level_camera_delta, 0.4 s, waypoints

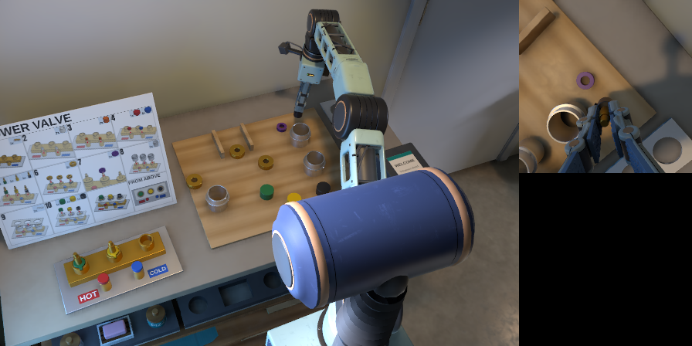R 171 1095 1101, -9 100 1, 12 0 99, 12. Base. Camera 1193, 4 79 61, 100 -5 0

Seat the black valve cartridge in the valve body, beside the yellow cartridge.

R442459436500475499488 B500500500
